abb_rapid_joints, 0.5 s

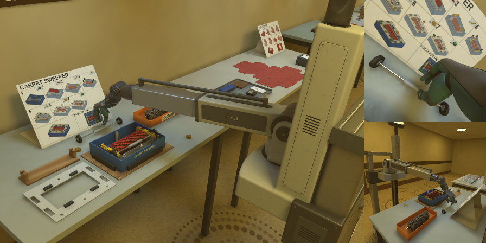R joints -7 83 296 -5 -46 9, 926 114 55, 0 1 -100, 100 1 0, 22, tips 15 29 122, 23 66 123, 6 66 123, -8 31 78, -18 32 71. Torso joints 710. Base. Camera -285 1101 912, 52 -71 -48, -78 -62 8
MoveAbsJ [-7.2,82.8,296.4,-5.4,-45.9,9.5], vmax, fine, tool0;
g_MoveTo 22.1;
Set_thumb [14.6,28.9,122.3];
Set_index [23.4,65.8,123.3];
Set_middle [6.5,66.2,122.7];
Set_ring [-8.3,31.3,78.3];
Set_little [-18.4,32.3,70.6];
Set_torso [709.5];
Set_base [0.0,0.0,0.0];

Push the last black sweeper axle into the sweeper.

MoveAbsJ [-7.0,81.6,297.9,-4.6,-44.8,8.1], vmax, fine, tool0;
Set_thumb [14.7,28.7,122.3];
Set_index [23.4,66.1,123.0];
Set_middle [6.5,65.8,122.7];
Set_ring [-8.4,30.6,77.2];
Set_little [-18.2,32.5,71.0];
Set_base [0.0,-0.2,0.0];
